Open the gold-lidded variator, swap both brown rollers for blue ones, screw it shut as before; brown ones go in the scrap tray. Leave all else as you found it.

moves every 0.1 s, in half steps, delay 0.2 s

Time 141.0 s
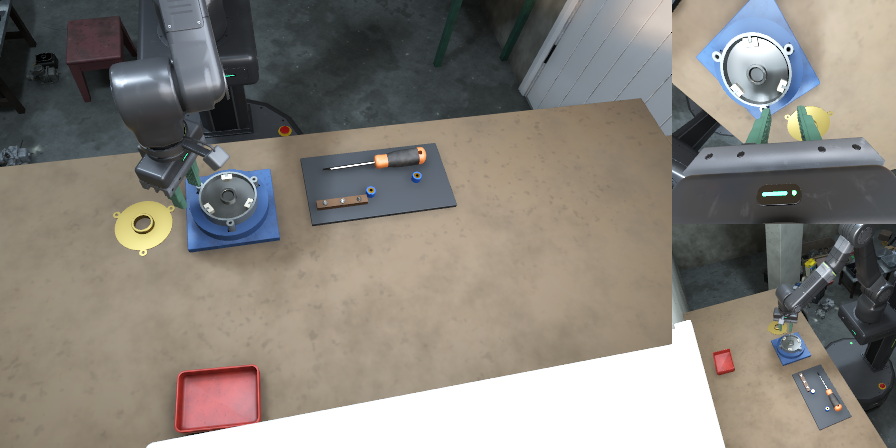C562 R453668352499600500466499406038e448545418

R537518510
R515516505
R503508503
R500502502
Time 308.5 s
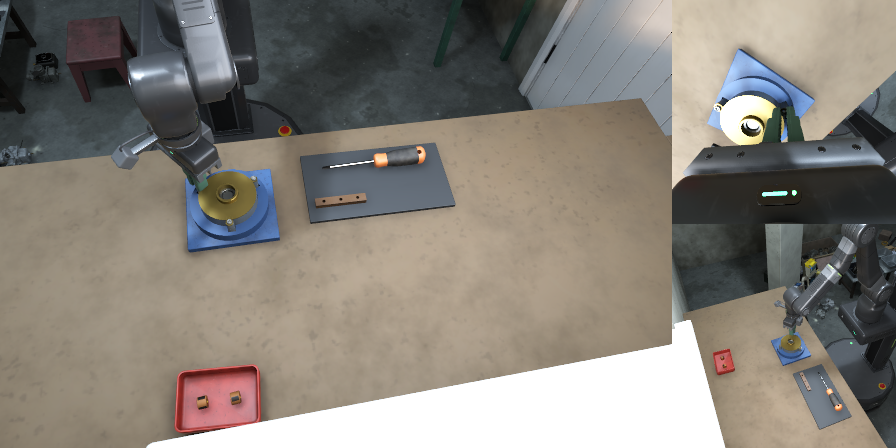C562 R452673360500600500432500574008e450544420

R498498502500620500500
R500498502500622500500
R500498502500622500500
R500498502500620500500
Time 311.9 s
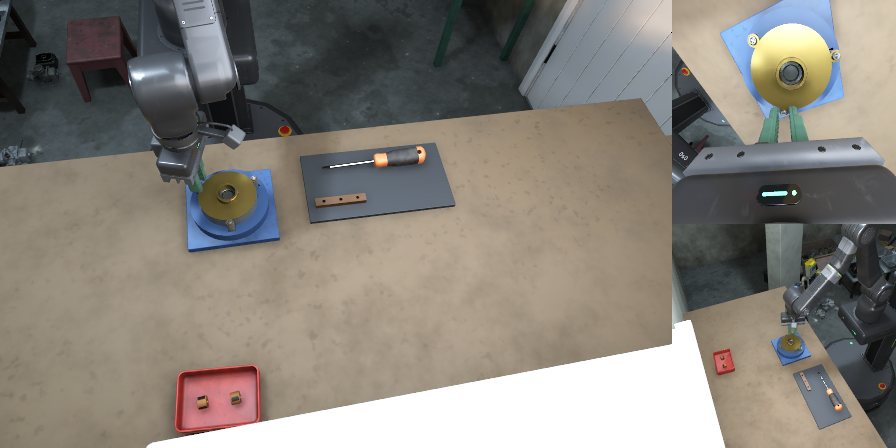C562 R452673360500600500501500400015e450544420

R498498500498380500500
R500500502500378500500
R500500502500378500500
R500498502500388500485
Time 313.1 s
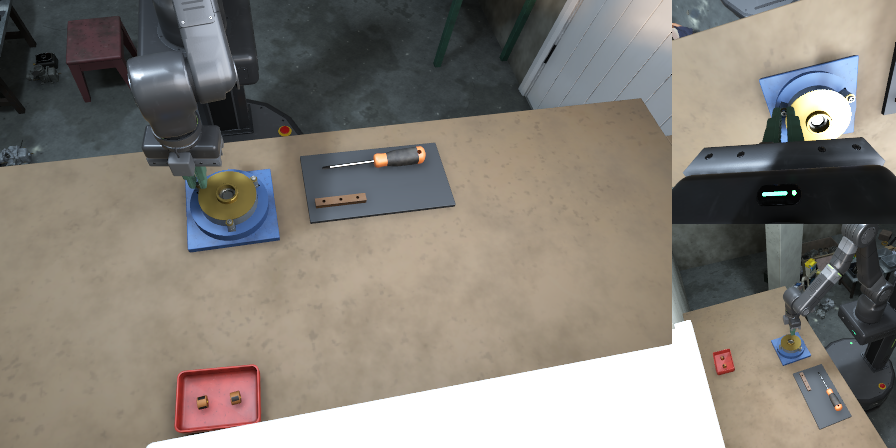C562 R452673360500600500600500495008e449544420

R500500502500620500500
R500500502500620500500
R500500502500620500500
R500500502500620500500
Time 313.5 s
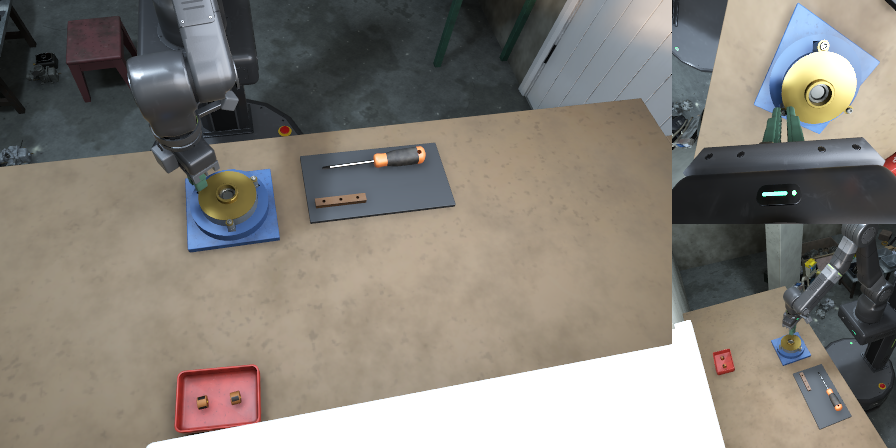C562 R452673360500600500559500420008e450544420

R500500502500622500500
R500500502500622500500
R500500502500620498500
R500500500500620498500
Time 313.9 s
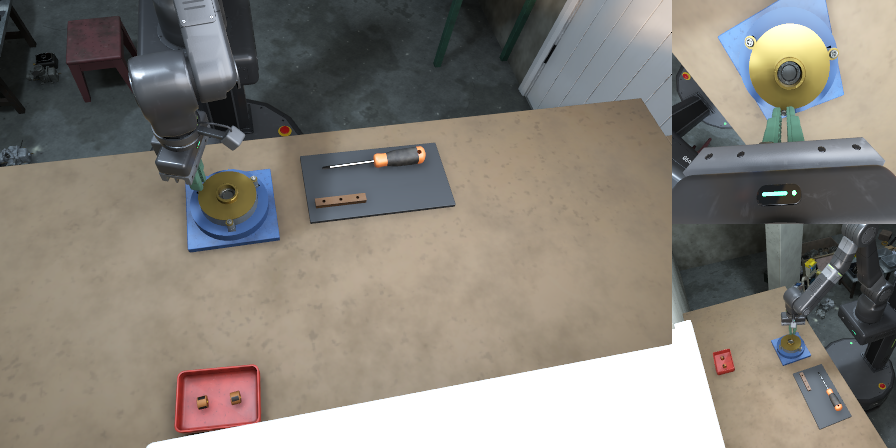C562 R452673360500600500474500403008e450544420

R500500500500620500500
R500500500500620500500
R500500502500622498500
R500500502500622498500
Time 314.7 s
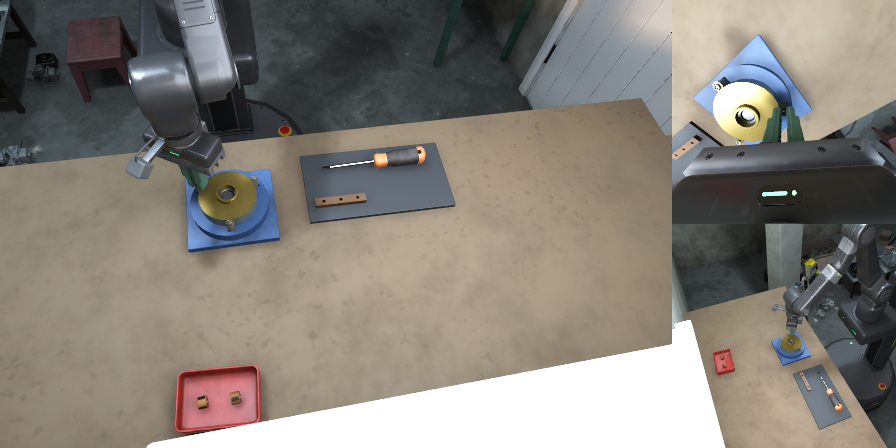C562 R452673360500600500412500547008e450544420

R498500502500622500500
R500500502500620500500
R500500502500620500500
R498500502500620500500
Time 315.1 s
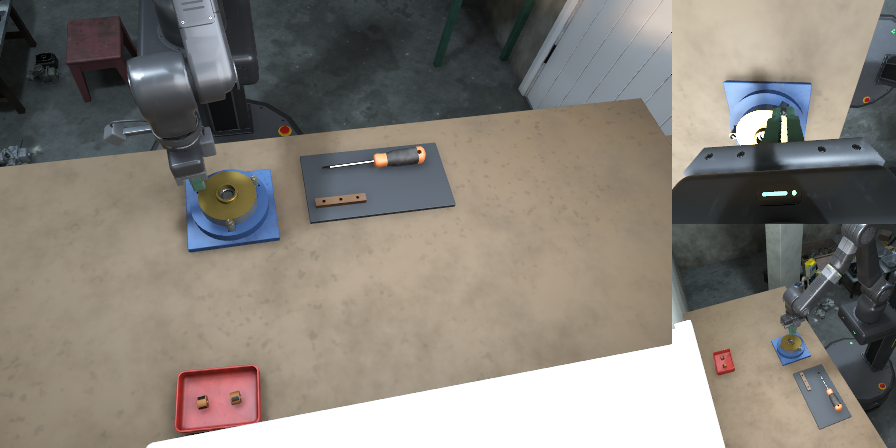C562 R452673360500600500482500598008e450544420

R498500502500620500500
R498500502500614500510
R498500502500572500508
R498500502500526500500
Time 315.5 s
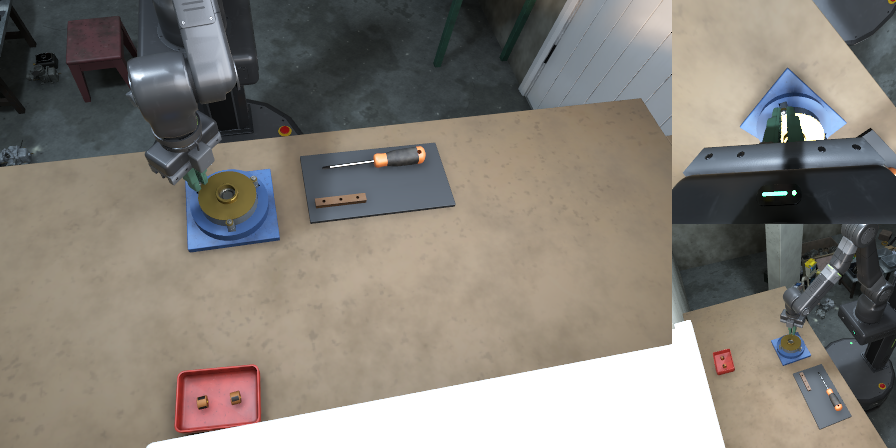C562 R452673360500600500565500576008e450544420

hold
hold
hold
hold
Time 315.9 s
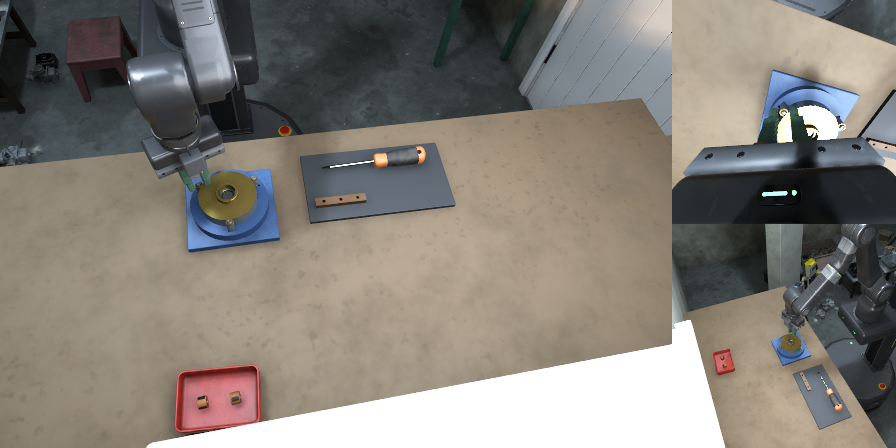C562 R452674360500600500586500551016e450544420

hold
R500498502498450500500
R500498502498400500500
R500498502500380500500
R500498500500380500500
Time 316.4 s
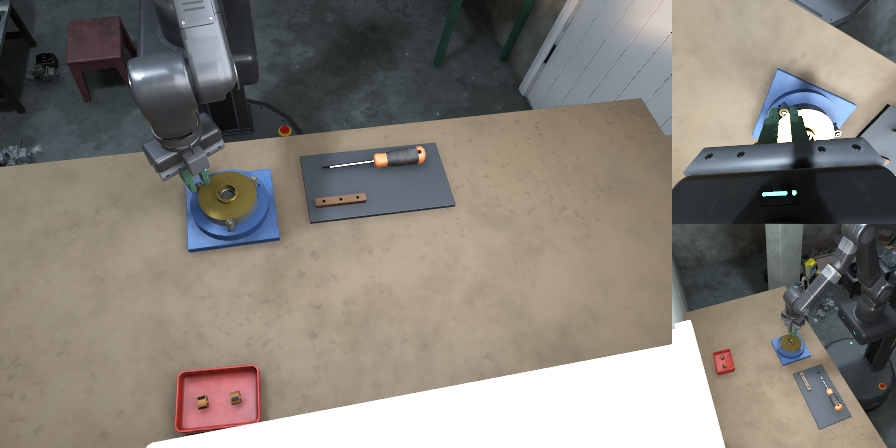C562 R452674360500600500570500571016e450544420

R500498500500380500500
R498498502500380500500
R498500502500380500500
R498500502500380500500
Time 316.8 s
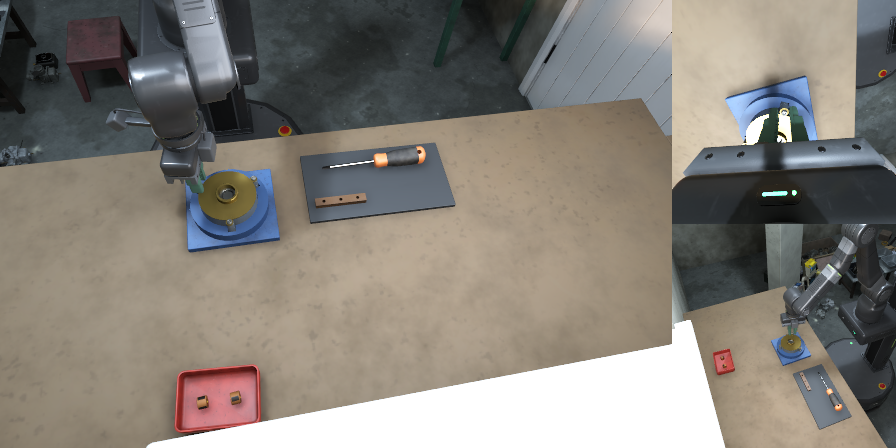C562 R452673360500600500489500599016e450544420

R500498502500378500500
R500498502500378500500
R500498502500380500500
R498500502500380500500
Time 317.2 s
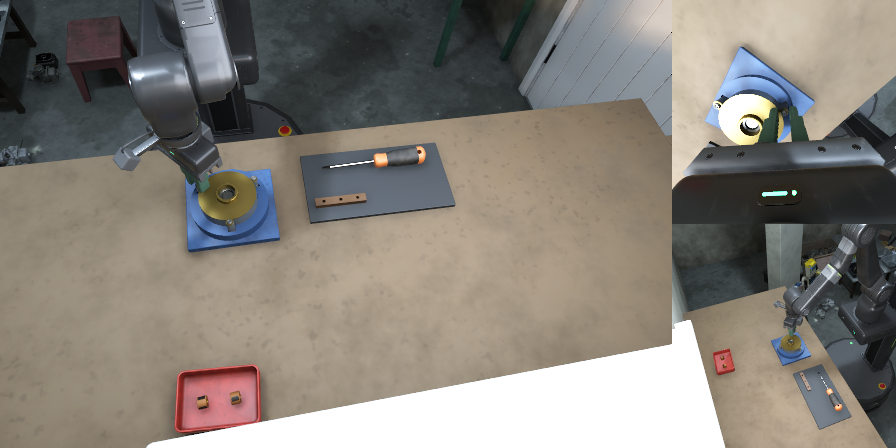C562 R452674360500600500410500543016e450544420

R498500502500380500500
R498498502500380500500
R500498500500378500500
R500498500500378500500
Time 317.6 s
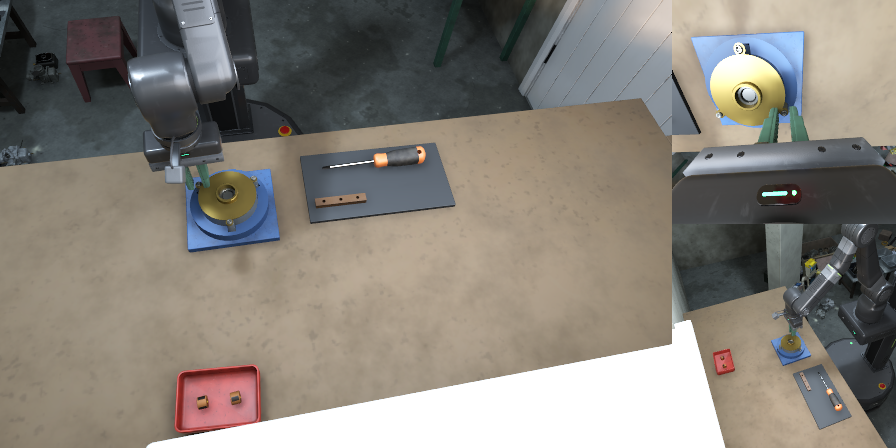C562 R452674360500600500410500457016e450544420

R498500502498380500500
R498498502498380500500
R500498502500380500500
R500498502500378500500
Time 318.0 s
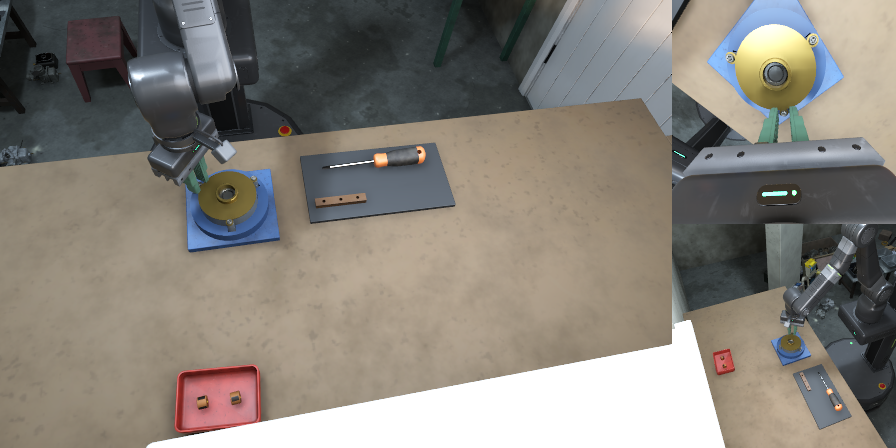C562 R452674360500600500467500406016e450544420

R500500502500378500500
R498498502500380500500
R498498500500380500500
R498498500500380500500
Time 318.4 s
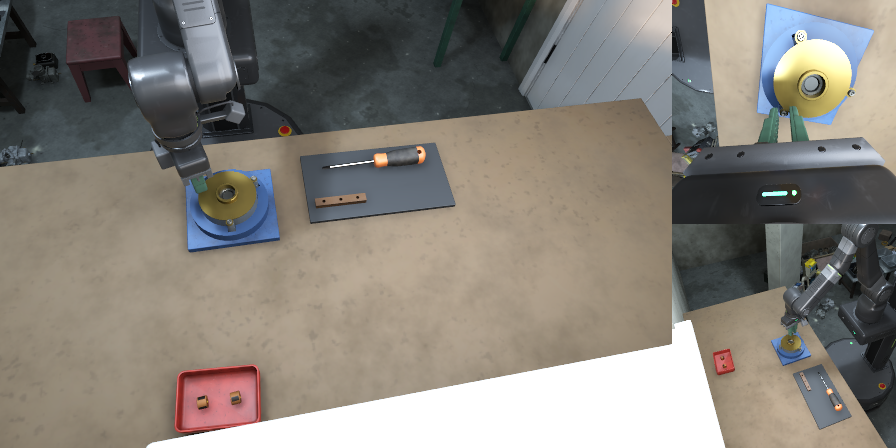C562 R452674360500600500563500422016e450544420

R500500502500380500500
R500500502500388498485
R500498502500428498500
R498498502
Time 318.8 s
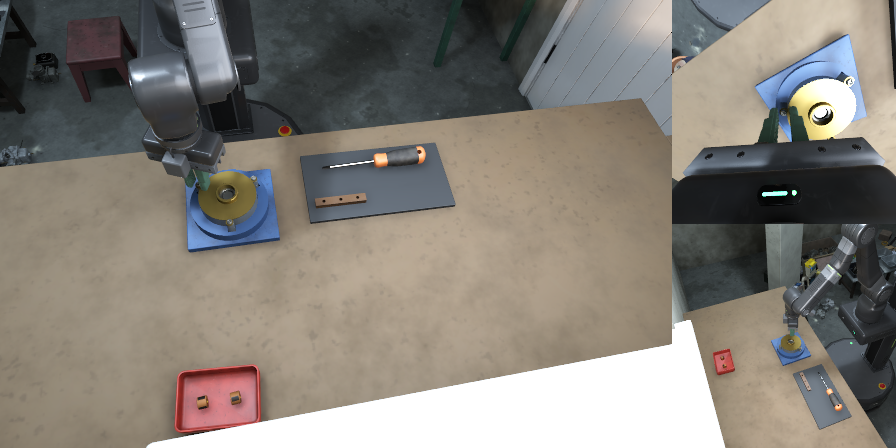C562 R452674360500600501600500498016e450544420

R498498502498496500500
hold
hold
R498500502500508500500
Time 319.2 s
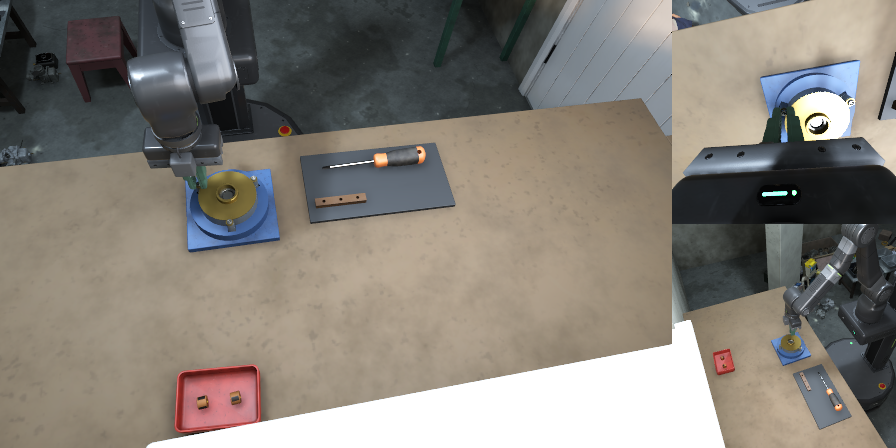C562 R452674360500600500599500510008e450544420

R498500502500550500500
R498500502500596500500
R500500502500616500500
R500500502502620500500
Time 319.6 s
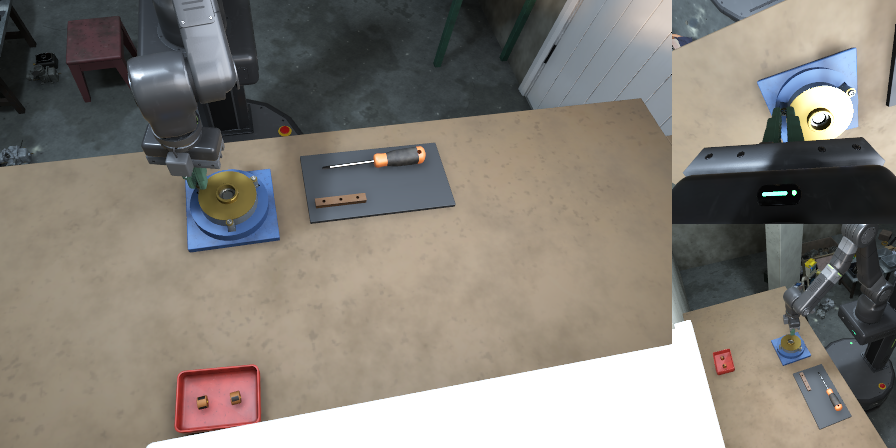C562 R452674360500600500597500474008e450544420

R500500502502620500500
R500500502500620500500
R500500502500620500500
R500500502500622500500
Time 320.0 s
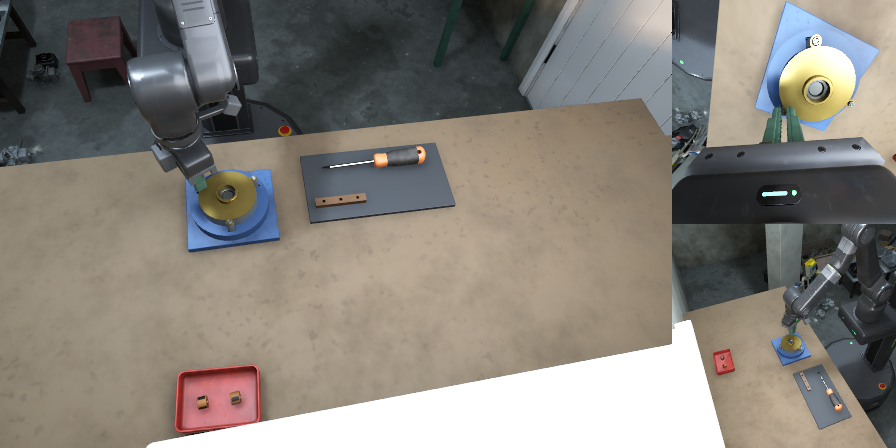C562 R452674360500600500550500414008e450544420

R500500502500622500500
R500500500500620500500
R500500500500620500500
R500500500500622500500
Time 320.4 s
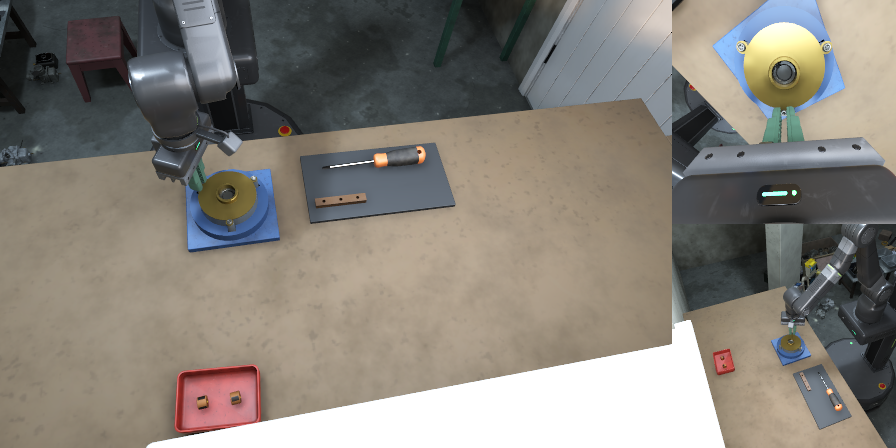C562 R452674360500600500454500411008e450544420

R500500502500622500500
R500500502500620500500
R500500502500620500500
R500500502498620500500
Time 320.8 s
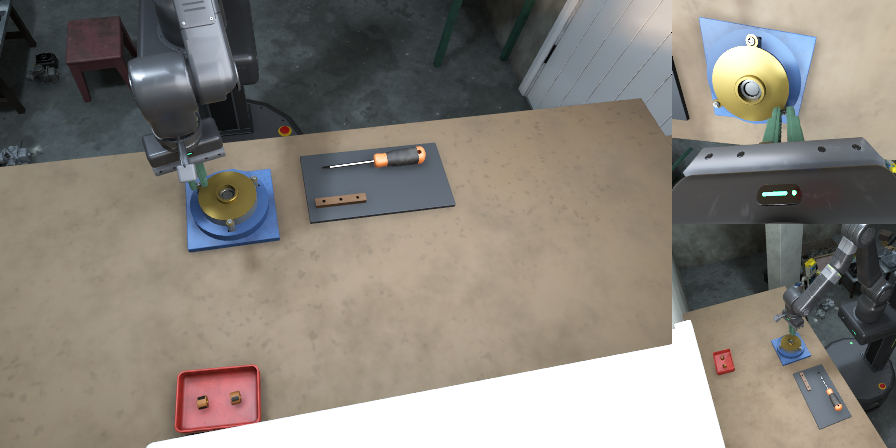C562 R452674360500600500404500471008e450544420

R500500502498620500500
R500500502500620498500
R498500500500622498500
R498500500500622500500
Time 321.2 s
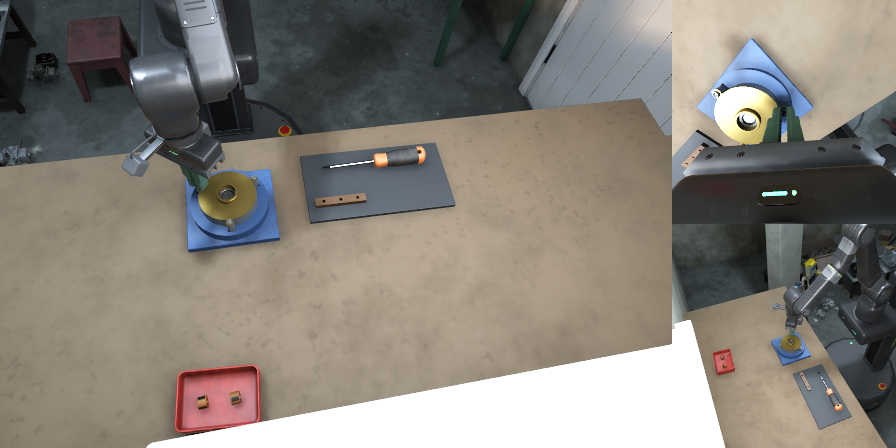C562 R452674360500600500417500556008e450544420

R498500502500620500500
R498500502500620500500
R498500502500622500500
R498500502500622500500
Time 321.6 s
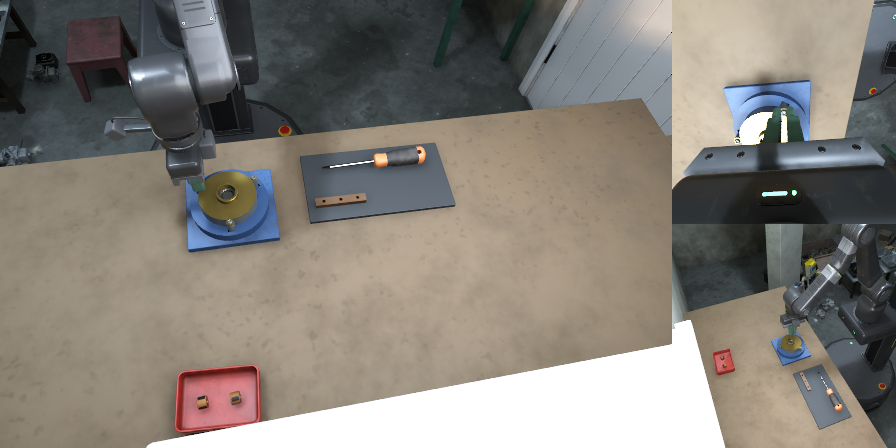C562 R452674360500600500504500600008e450544420

R498500502500620500500
R498500502500612500510
R498500502500570500508
R500500502500526500500
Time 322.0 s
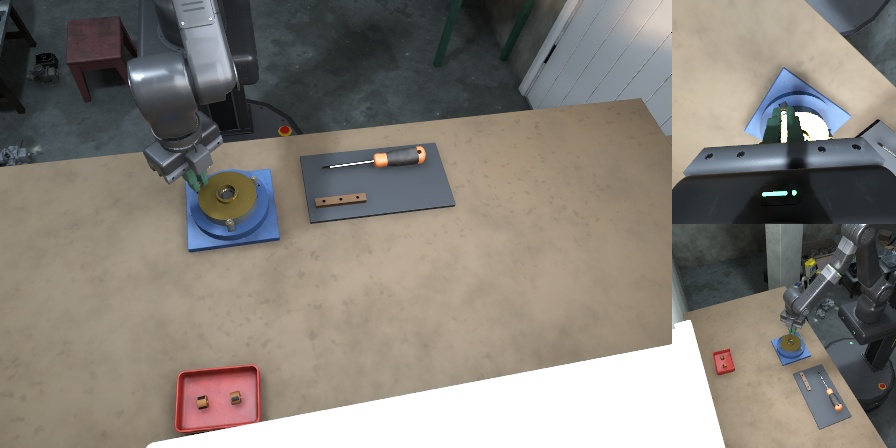C562 R452674360500600500573500568008e450544420

hold
hold
R498498502
hold
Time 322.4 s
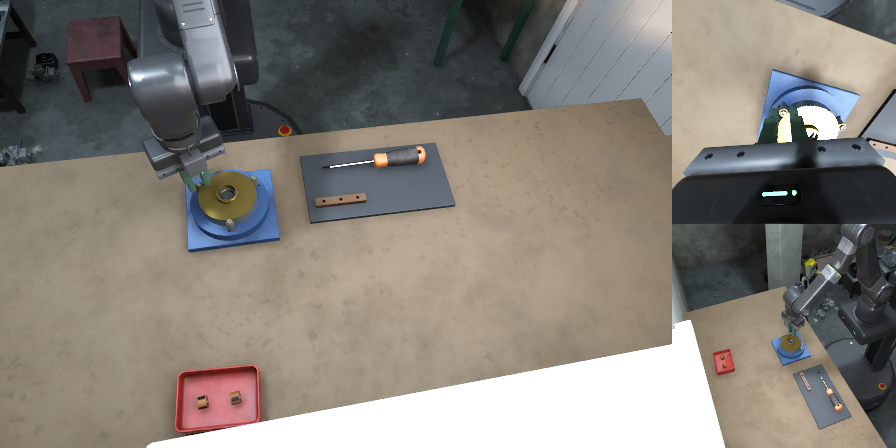C562 R452674360500600500586500551016e450544420

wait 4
R500498502500452500500
R500498502500404500500
R500498500498386500500
R498498500498386500500
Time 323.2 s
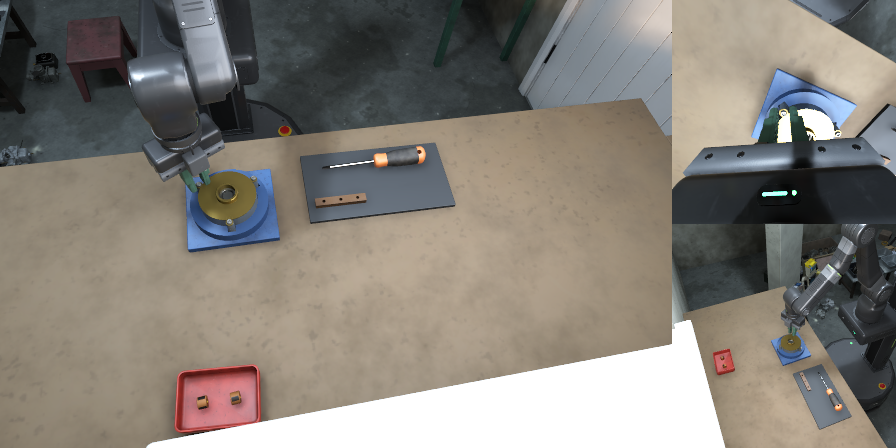C562 R452674360500600500571500570016e450544420

R498498502500386500500
R498500502500386500500
R500500502500384500500
R500498502500384500500
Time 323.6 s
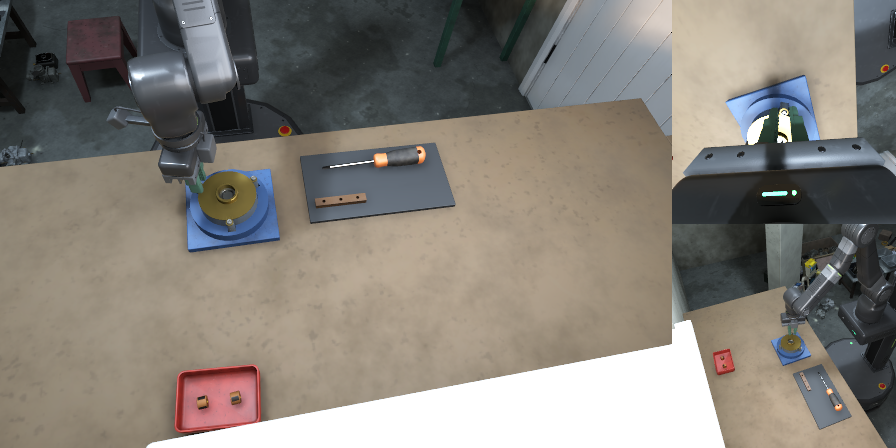C562 R452674360500600500494500600016e450544420

R500498502500386500500
R498498502500386500500
R498500502500384500500
R498500502500384500500
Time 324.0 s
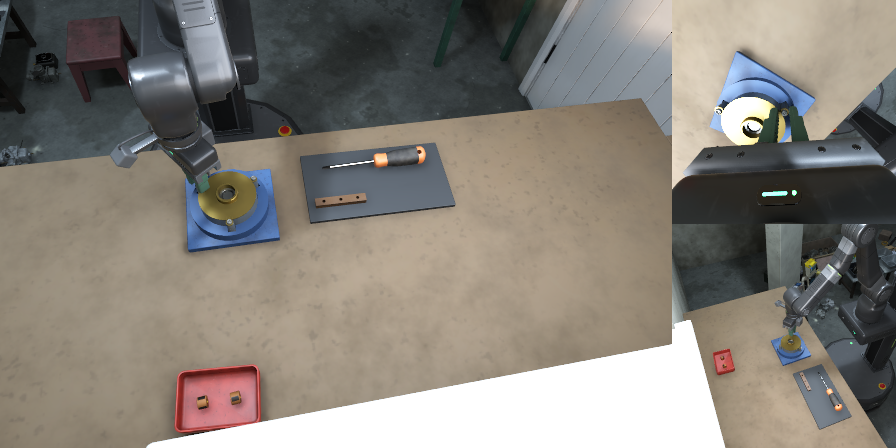C562 R452674360500600500421500561016e450544420

R500498502500386500500
R500498502500386500500
R500498500498384500500
R498500500498384500500
